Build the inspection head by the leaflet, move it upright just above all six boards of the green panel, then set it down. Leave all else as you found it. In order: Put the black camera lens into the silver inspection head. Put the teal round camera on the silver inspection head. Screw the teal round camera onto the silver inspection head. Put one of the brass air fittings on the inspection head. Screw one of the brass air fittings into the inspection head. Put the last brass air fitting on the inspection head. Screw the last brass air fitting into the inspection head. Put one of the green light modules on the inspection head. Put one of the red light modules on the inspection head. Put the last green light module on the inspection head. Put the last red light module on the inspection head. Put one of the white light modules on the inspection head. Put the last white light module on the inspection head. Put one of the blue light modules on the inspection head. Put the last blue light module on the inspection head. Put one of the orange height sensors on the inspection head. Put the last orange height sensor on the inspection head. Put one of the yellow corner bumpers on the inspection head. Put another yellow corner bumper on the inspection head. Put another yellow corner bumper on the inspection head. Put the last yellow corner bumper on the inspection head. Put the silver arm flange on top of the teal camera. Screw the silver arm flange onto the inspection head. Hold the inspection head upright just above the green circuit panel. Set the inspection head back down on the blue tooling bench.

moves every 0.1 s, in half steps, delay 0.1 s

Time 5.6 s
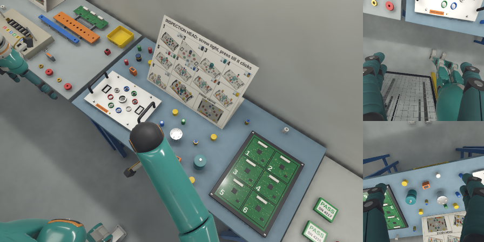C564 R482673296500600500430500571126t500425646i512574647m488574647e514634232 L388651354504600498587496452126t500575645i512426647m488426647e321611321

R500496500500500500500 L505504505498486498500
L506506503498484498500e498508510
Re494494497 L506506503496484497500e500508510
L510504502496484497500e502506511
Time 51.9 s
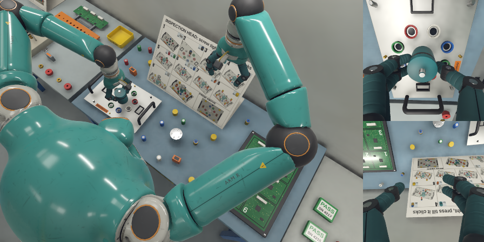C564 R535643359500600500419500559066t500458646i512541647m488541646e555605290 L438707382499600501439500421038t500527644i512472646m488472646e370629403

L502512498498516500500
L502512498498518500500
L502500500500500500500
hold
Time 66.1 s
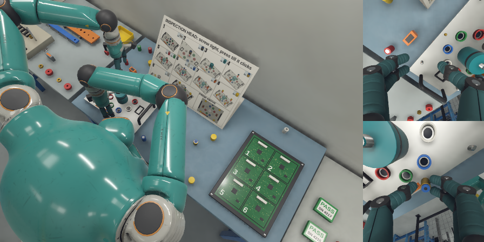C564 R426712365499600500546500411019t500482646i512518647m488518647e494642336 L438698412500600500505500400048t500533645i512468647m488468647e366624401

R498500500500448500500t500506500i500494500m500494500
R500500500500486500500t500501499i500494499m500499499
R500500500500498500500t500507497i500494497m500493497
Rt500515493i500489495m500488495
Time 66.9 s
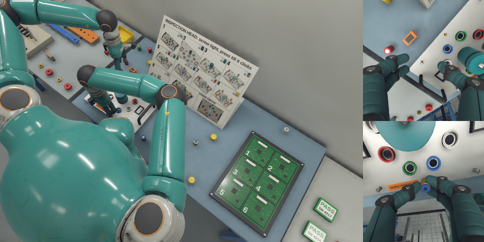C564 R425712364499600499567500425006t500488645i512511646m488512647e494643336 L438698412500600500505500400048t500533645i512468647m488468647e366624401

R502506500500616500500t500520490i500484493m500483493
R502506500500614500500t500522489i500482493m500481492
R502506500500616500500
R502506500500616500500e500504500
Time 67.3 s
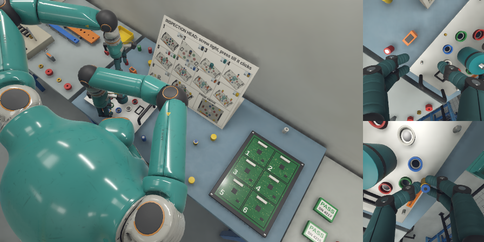C564 R426713365499600500487499401006t500489645i512511646m488512646e495644336 L438699412500600500505500400048t500533645i512468647m488468647e366624401

R500506500500616500500i500483492
R500506500500616498500
R500506500500616500500
R500506500500616500500e502506500
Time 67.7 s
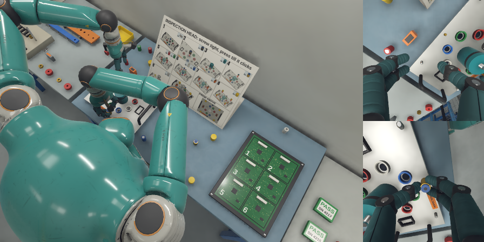C564 R427713364499600500417499445006t500489645i512511646m488512646e495644336 L438698412500600500505500400048t500533645i512468647m488468647e366624401

R498506500500616500500
R498506500500616500500
R498506500500616500500
R498506500500616500500e498508498
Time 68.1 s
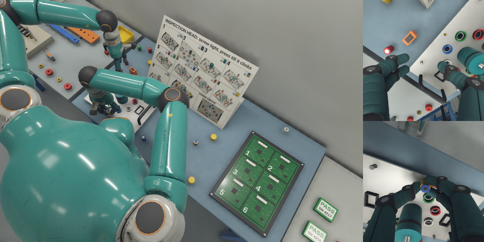C564 R427713364499600499404499528006t500488645i512511646m488511646e496646336 L438698412500600500505500400048t500533645i512468647m488468647e366625401

R498506502500616500500
R498506502500616500500
R498506502500616500500
R498506502500616500500
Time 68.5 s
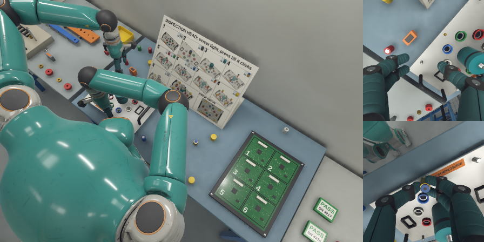C564 R426713363499600499459500591006t500488645i512511646m488511646e496648335 L438698412500600500505500400048t500533645i512468647m488468647e366624401

R497506504500616500500e496510499
R497506504500616500500
R499506504500616498500
R499506504500616500500
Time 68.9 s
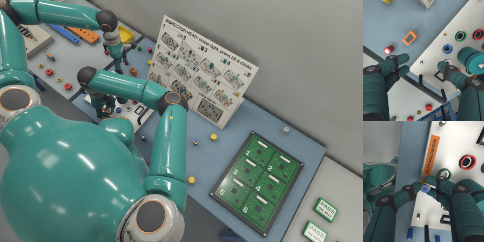C564 R426713363499600500543501590006t500488645i512511646m488511646e495650335 L438698412500600500505500400048t500533645i512468647m488468647e366624401

R499506504500616500500t500514494i500490496m500489496e498514498
R499502504500616500500t500502499i500498499m500498499
R499500504500598500500t500499500i500501500m500501500
R500502502500554500500t500498500i500502500m500502500
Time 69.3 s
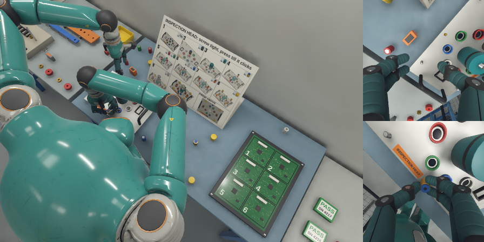C564 R425713364499600500597501526007t500487645i512511646m488512647e494653335 L438699412500600500505500400048t500533645i512468647m488468647e366625401

Rt500497500i500503500m500503500
Rt500495500i500506500m500505500
R500500500t500495500i500506500m500505500
hold
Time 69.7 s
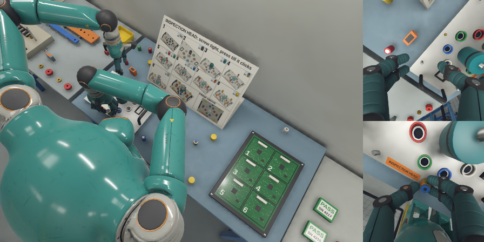C564 R425713364499600500600501502015t500484646i512515646m488516647e494655334 L438698412500600500505500400048t500533645i512468647m488468647e366624401

Rm500501500
R500500500500474500500
R502498498500428500500
R502498498500398500500e504480503
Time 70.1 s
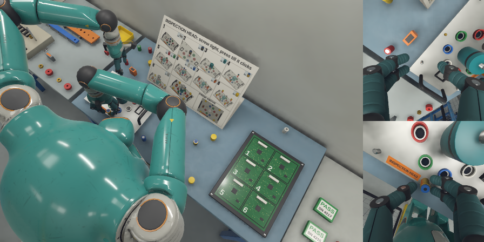C564 R425713364499600500600501510022t500480646i512519646m488519647e494654334 L438698412500600500505500400048t500533645i512468647m488468647e366624401

R502500498500386500500
R500500498500386500500
R500500498500386500500
R502500500500384500500
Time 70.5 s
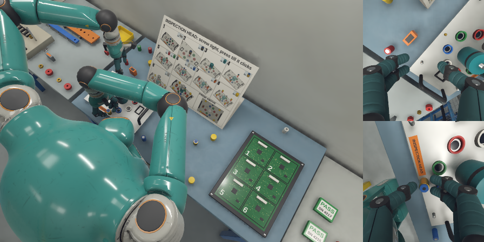C564 R426712364499600500562501579022t500480646i512519646m488519647e495651335 L438698412500600500505500400048t500533645i512468647m488468647e366624401

R504500501500386500500
R502500500500386500500e504484503
R502500500500384500500
R502500500498384500500
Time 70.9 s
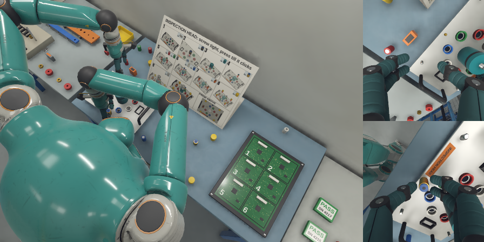C564 R426712364499600500480500598022t500480646i512519646m488519647e496648335 L438698412500600500505500400048t500533645i512468647m488468647e366624401

R502500500498386500500
R502500502500386500500
R502500502500384500500e500486502
R500500502500386500500
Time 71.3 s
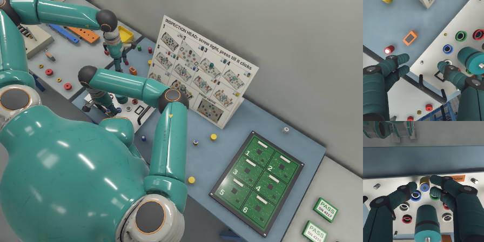C564 R427712364499600499412500548022t500480646i512519646m488519647e496647336 L438698412500600500505500400048t500533645i512468647m488468647e366624401

R500500502500386500500
R500500502500384500500
R500500502500384500500
R500500502500386500500
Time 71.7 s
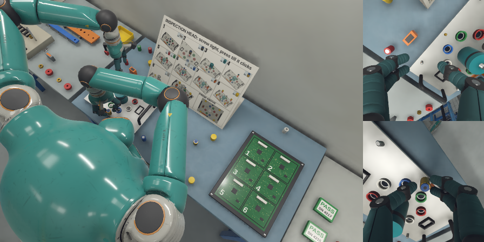C564 R427712364499600500407499464022t500480646i512519646m488519647e495645336 L438698412500600500505500400048t500533645i512468647m488468647e366624401

R498500502500386500500e496490501
R498500502500386500500
R498500502500384500500
R498500500500384500500
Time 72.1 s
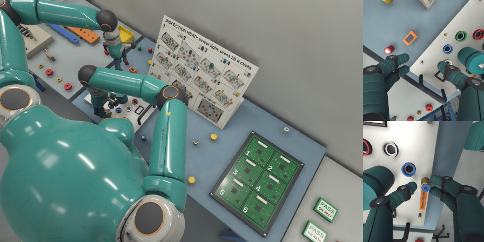C564 R426712365499600500466499406022t500480646i512519646m488519647e495643336 L438698412500600500505500400048t500533645i512468647m488468647e366624401

R496500499500386500500
R496500499500386500500t500505500i500496500m500494500e496490501
R498500500500386500500
R500500500500410500500t500505500i500496501m500494500
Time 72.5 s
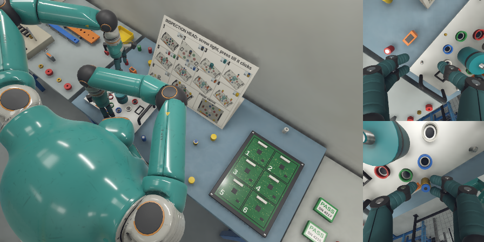C564 R426712365499600499550500413020t500481646i512518646m488518647e494643336 L438699412500600500505500400048t500533645i512468647m488468647e366624401

R500500500500458500500t500505500i500496500m500499499
R500500500500490500500t500505500i500495500
Rt500501500i500494500
R502500500500500500500t500502500i500499500m500499500
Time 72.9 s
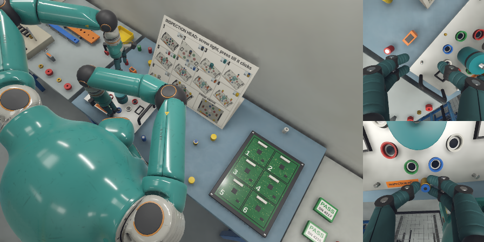C564 R425712364499600499580500440010t500487646i512514647m488515647e494642336 L438698412500600500505500400048t500533645i512468647m488468647e366624401

Rt500510496i500494497m500492498
R500502500500526500500t500519491i500488494m500485495
R502508502500572500500t500524487i500483492m500482492
R502508500500604500500i500485493
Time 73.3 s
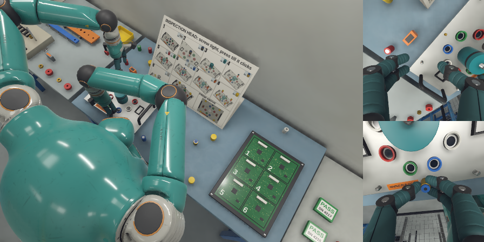C564 R426713365499600499570500429006t500489645i512511646m488513646e494642336 L438698412500600500505500400048t500533645i512468647m488468647e366624401

R502506500500614500500i500485494m500481492e502502500
R502506500500614500500
R502506498500614500500
R500506498500616500500
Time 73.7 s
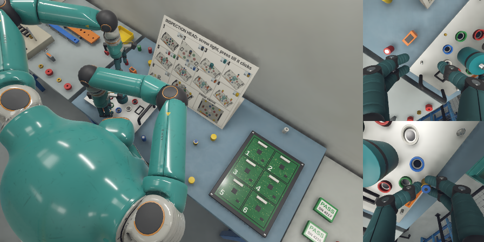C564 R426713365499600499494499400005t500489645i512510646m488513646e495643336 L438699412500600500505500400048t500533645i512468647m488468647e366625401

R500506500500616500500e500506498
R500506500500614500500
R498506500500616500500
R498506500500616500500
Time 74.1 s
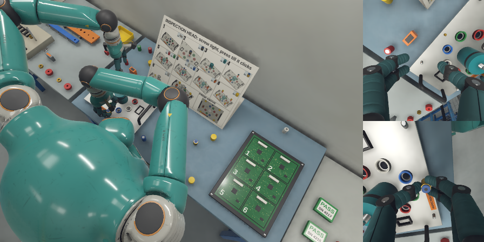C564 R427713364499600499420499440005t500489645i512510646m488513646e495645336 L438698412500600500505500400048t500533645i512468647m488468647e366624401

R498506500500616500500e500506500
R498506502500616500500
R498506502500616500500
R497506504500616498500
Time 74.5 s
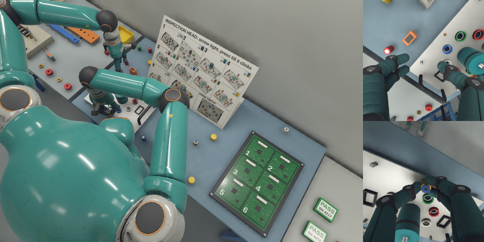C564 R427713363499600499402499522005t500489645i512510646m488513646e496646336 L438698412500600500505500400048t500533645i512468647m488468647e366624401

R497506504500616498500
R497506504502616500500e498508500
R499506504502616500500
R499506504500616500500
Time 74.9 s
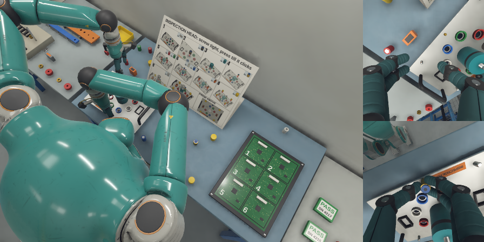C564 R426713363499600500454500589005t500489645i512509646m488513646e496648335 L438698412500600500505500400048t500533645i512468647m488468647e366624401

R499508504500616500500
R499508504500618500500e496512497
R501506504500616500500e496510499
R501508504500616500500
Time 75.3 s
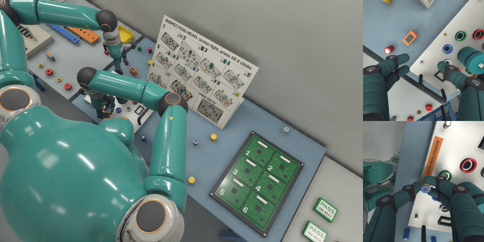C564 R425713363499600500537501593005t500489645i512509646m488513646e495651335 L438698412500600500505500400048t500533645i512468647m488468647e366624401

R501508504500616500500
R501506504498616500500t500512495i500493498m500491497
R501502504498616500500t500499500i500499500m500499500e496514497
R502500502500590498500t500498500i500501500m500501500
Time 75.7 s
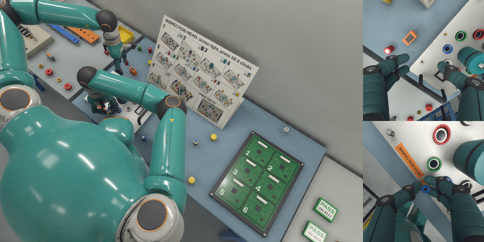C564 R425713364499600499595501532006t500488645i512510646m488513646e494654334 L438698412500600500505500400048t500533645i512468647m488468647e366624401

R502502500500544498500t500498500i500503500m500502500
Rt500498500i500504500m500504500
Rt500495500i500507500m500506500
Rt500495499i500508500
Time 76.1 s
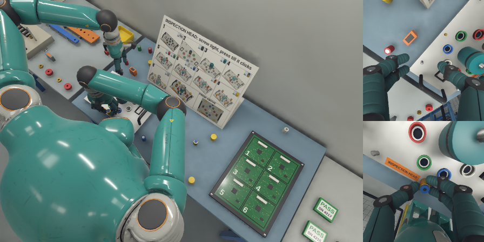C564 R425713364500600499600500502013t500484646i512513646m488516646e494655334 L438698412500600500505500400048t500533645i512468647m488468647e366624401

Ri500505500m500501500
Rt500499500i500502501
R500498500500466502500m500499500
R500498498500418502500
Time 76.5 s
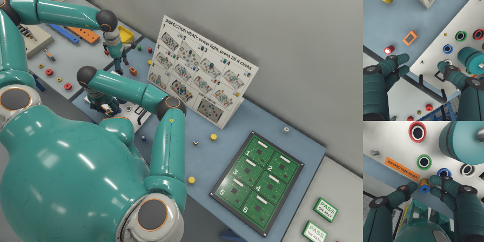C564 R425713364499600499600501505021t500480645i512519646m488519646e494655334 L438698412500600500505500400048t500533645i512468647m488468647e366624401

R500498498500390500500
R500500498500384500500e503480505
R502500498500384500500
R502500500500382502500
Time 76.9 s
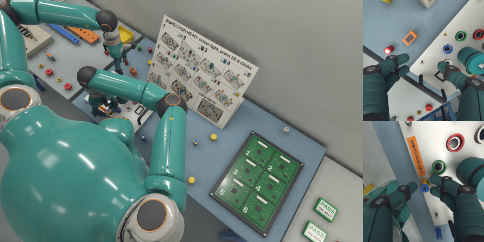C564 R426713364499600499566501576021t500480645i512519647m488519646e495652335 L438699412500600500505500400048t500533645i512468647m488468647e366624401

R502500500500382502500
R502500500500384500500
R504500501500384500500e502482502
R504500501500382500500
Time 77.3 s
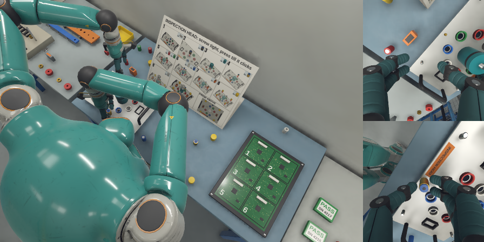C564 R426713364499600499483501599021t500480645i512519647m488519646e495650335 L438698412500600500505500400048t500533645i512468647m488468647e366625401

R502500500502384500500
R500500500500384500500
R502500502500382500500
R502500502500382500500t500501500i500498500m500499500
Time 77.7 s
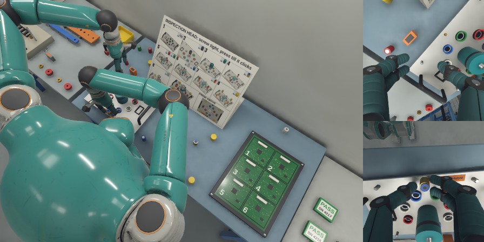C564 R427713364499600500413500550021t500480645i512519647m488519646e496647336 L438698412500600500505500400048t500533645i512468647m488468647e366624401

R500500502500384500500t500505500i500494500m500496500e500488502
R500500502500386500500m500496500
R500500502500418500500t500505500i500494500m500496500
R500500502500464500500t500505500i500499499m500496500
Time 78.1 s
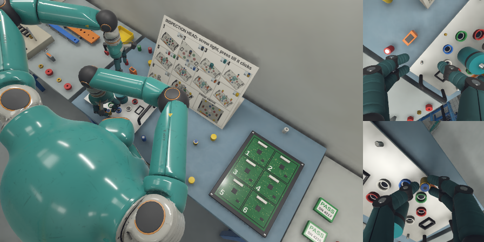C564 R427713364499600500405499468013t500485645i512515647m488515646e496645336 L438699412500600500505500400048t500533645i512468647m488468647e366625401

Rt500505500i500499499m500496500
Rt500499500m500495500
R500500500500502500500t500503499i500496499m500498500
R500504500500534500500t500512494i500489496m500492496
R500508498500578500500t500521489i500483493m500487493
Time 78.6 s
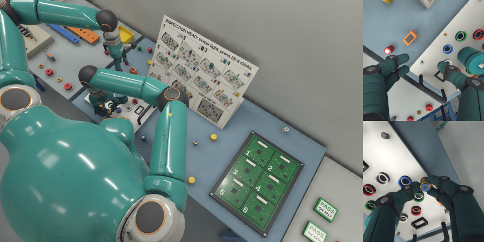C564 R426713364499600500408499461010t500486646i512515647m488512647e496645336 L438698412500600500505500400048t500533645i512468647m488468647e366625401

R500508498500602500500t500523488i500481492m500484493e500508498
R498506498500610500500m500486494e500506498
R498506498500612500500m500487494
R498506498500612500500
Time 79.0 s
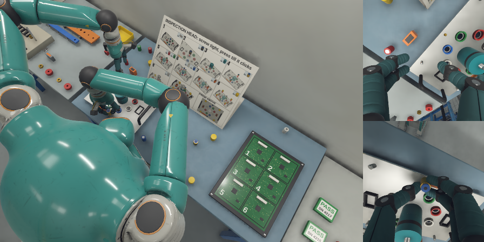C564 R427713364499600500404499528005t500489645i512513646m488509645e496647336 L438698412500600500505500400048t500533645i512468647m488468647e366624401

R496506499500610500500
R496506499500612500500e496510499
R496506501500612500500
R496506501500610500500
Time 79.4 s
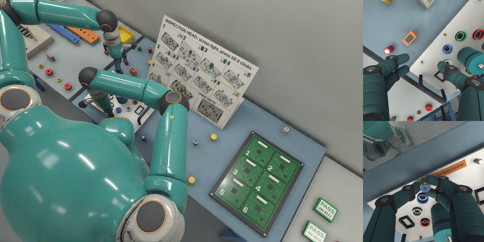C564 R427713363499600500456500590005t500489645i512513646m488509645e496649335 L438699412500600500505500400048t500533645i512468647m488468647e366625401

R495506503500596500500
R497506504500576500500
R497506504500564500500e498504500
R497506504500560500500
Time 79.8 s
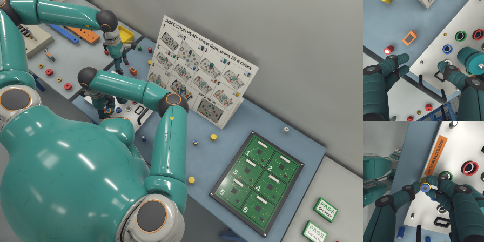C564 R426713363499600499525501597005t500489645i512512646m488509645e495652335 L438698412500600500505500400048t500533645i512468647m488468647e366625401

R497506506500560500500
R497506506500560500500
R499506504500542500500
R499506504500520500500
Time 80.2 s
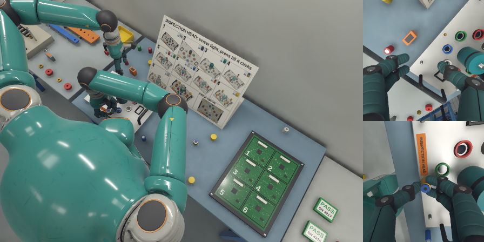C564 R426713363499600499564501577006t500489645i512511646m488511645e495653335 L438698412500600500505500400048t500533645i512468647m488468647e366625401

hold
Ri500485494m500485494
Rt500520490i500487494m500486494
Rt500509496i500494498m500494498
R500504500t500499500i500501500m500501500
Rt500498500i500502500m500502500
R500504500t500498500i500503500m500502500
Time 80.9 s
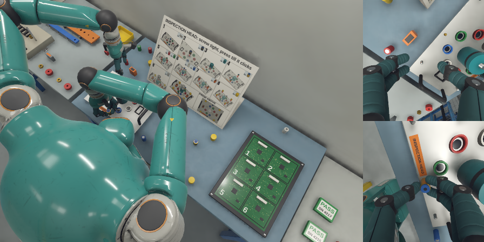C564 R425713363499600499570501571007t500487645i512512646m488512646e495653335 L438698412500600500505500400048t500533645i512468647m488468647e366625401

R500500500t500497500i500504500m500503500
R500494500i500502500
R502474498t500492500i500509500m500509500
R506452499m500508501
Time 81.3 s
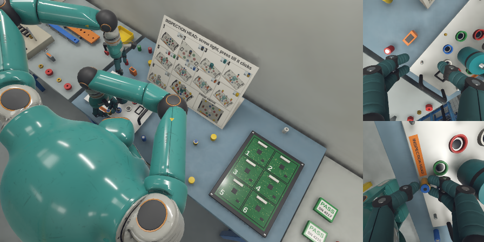C564 R425713363499600499570501571014t500484645i512515646m488515646e495653335 L438698412500600500505500400048t500533645i512468647m488468647e366625401

R531442495t500494500i500506501
R567444489
R596456484e592478483
R611472482e604484473
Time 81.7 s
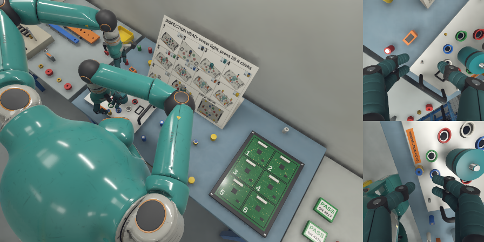C564 R433702362499600500570501571029t500477645i512523647m488523647e503648334 L437698412500600500505500400048t500533645i512468647m488468647e366624401

R615484481
R617492479 Lt500499501i500502500m500502500
R619494482 L512494488500494500500t500491501i500505500m500505500
R619498482 L532486469500486500500t500495500i500505500m500505500
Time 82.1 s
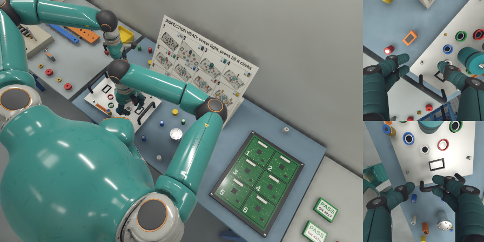C564 R458697358499600500570501571030t500476645i512523647m488523647e526646327 L438699412500600500505500400048t500533645i512468647m488468647e366624401

R617498479 L554486446500472500500t500494500i500506500m500505500
R619498480 L573494429500458500500t500496500i500506500m500505500
R619498482500500498500 L582500421500446502500m500505500e588502519
R617496481 L585502419500438502500t500495499i500503499m500503499e597500514
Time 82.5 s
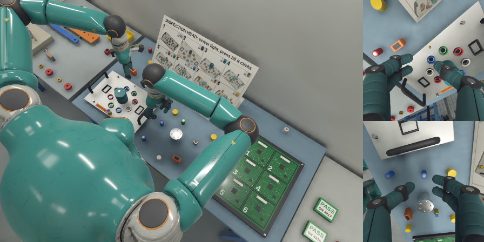C564 R484697354499600500570501571030t500476645i512523647m488523647e546646312 L449696401500600500525500403034t500526646i512475647m488474647e375625404

R617496481 L585502415500432500500t500499500i500501500m500502500
R619498480 L583502415500428500500
R619498480 L583502417500424500500
R617496481 L585502419500422500500t500501500
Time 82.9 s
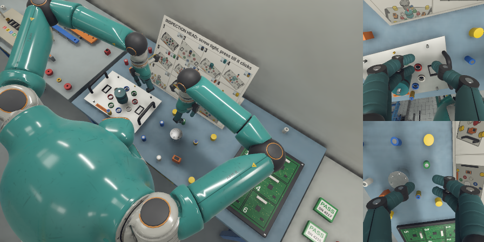C564 R510696350499600501570500571030t500476645i512523647m488523647e559645294 L467697383499600500568500427028t500523646i512477647m488477646e398626406

R617496481 L585502417500422500500
R619498480 L583502417500422498500e605498467
R617500481 L583504417500424498500e602496458
R612502483 L583504419500428500500
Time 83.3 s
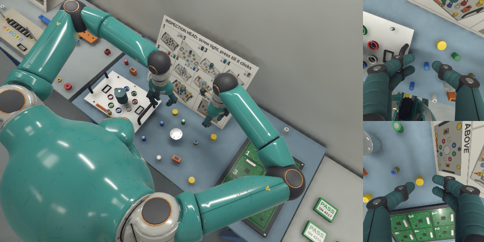C564 R536695346499600500570500571030t500476645i512523647m488523647e566642277 L486697365499600500597501477029t500524646i512477647m488477647e422627401

R590512485 L583508419498432500500
R563520488 L585514419500436498500
R534516494 L580526422500444498500
R512506498 L573540427500454498500
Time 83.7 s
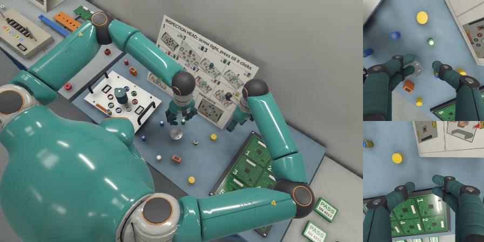C564 R555698343499600500570500571030t500476645i512523647m488523647e568642269 L505699347499600500596501528029t500524646i512477647m488477647e444628388

L554548446500468498500
L529548470500484498500
L512532490
L502514498
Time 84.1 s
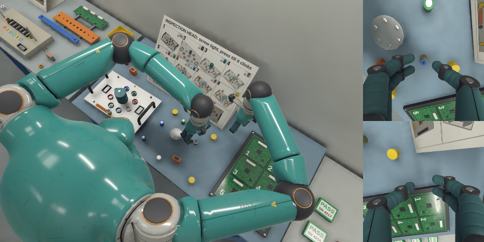C564 R557699342500600500570500571030t500476645i512523647m488523647e568642268 L517708336500600500586500551029t500524646i512477647m488477647e456634376

hold
L500500500500500500500
hold
hold
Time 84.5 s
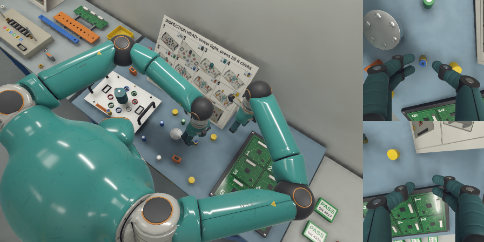C564 R557698342500600500570500571030t500476645i512523647m488523647e568642268 L517710335500600500586500551029t500524646i512477647m488477647e457635375

L503506496
L508516491498498500500
L508526491
L503528496t500498500i500502500m500502500
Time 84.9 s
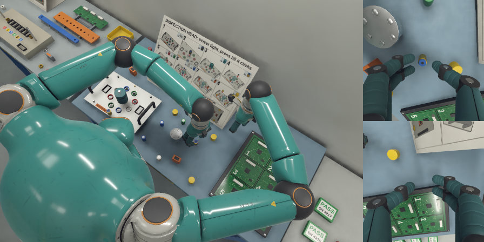C564 R557698342500600500570500571030t500476645i512523647m488523647e568642268 L518712334500600500586500552029t500524646i512477647m488477647e457637375

L500522498t500495500i500505500m500505500
L500516500t500495500i500505500m500505500
L500510500t500495500i500506500m500505500
Lt500495500i500506500m500505500
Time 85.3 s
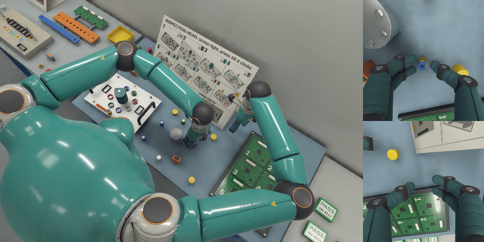C564 R557699342500600500570500571030t500476645i512523647m488523647e568642268 L518717334500600499586500552022t500520646i512481647m488481647e458640374

Lt500495500i500506500m500505500
L500500500t500495500i500506500m500505500
Lt500495500i500506500m500505500
Lt500500499i500501500m500505500
